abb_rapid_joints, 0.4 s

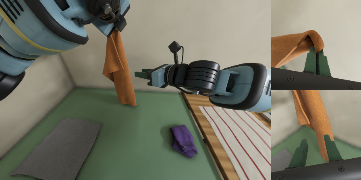R joints 114 43 -74 123 -134 43 54, 546 -25 1145, 66 70 -27, 72 -70 -5, 36. L joints 130 19 -65 95 -141 92 110, 633 69 1302, 94 -2 -34, 24 -67 70, 3. Torso joints 405. Base. Head 0 38. Camera 200 0 1323, 79 0 -62, 0 -100 0
T_ROB_R: MoveAbsJ [113.9,43.2,-74.5,122.7,-134.3,43.4,54.0], vmax, fine, tool0;
T_ROB_R: g_MoveTo 35.9;
T_ROB_L: MoveAbsJ [130.4,19.2,-65.3,94.8,-141.2,91.9,109.6], vmax, fine, tool0;
T_ROB_L: g_MoveTo 3.2;
Set_torso [405.3];
Set_base [0.0,0.0,0.0];
Set_head [0.1,38.1];

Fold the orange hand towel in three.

T_ROB_R: MoveAbsJ [120.2,42.4,-81.7,109.2,-96.8,25.5,18.0], vmax, fine, tool0;
T_ROB_L: MoveAbsJ [130.4,19.3,-65.2,94.9,-141.3,91.9,109.7], vmax, fine, tool0;
T_ROB_L: g_MoveTo 0.0;
